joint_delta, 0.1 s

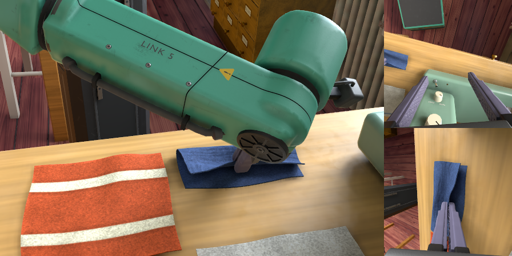R joints 83 22 -101 59 -65 90 -34, 423 -38 22, -44 18 -88, 81 -34 -47, 2. L joints 113 59 -95 114 106 -98 56, 443 213 185, 0 0 -100, 0 100 0, 80. Torso joints 648. Camera 762 -350 409, -66 45 -60, 55 84 3

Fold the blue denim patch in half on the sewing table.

R500507501507499497499516
